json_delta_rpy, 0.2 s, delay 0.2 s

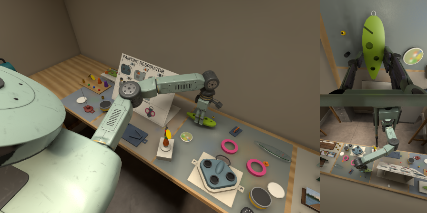R 765 -283 889, 0 0 -100, -99 17 0, 50. Base. Camera 77 -315 1568, 68 27 -68, 38 -93 1

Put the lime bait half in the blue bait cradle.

{"arm": {"position": {"x": -9.9, "y": 5.6, "z": 42.2}, "rotation": {"roll": -0.1, "pitch": 0.0, "yaw": 8.0}, "grip": 0.34}}
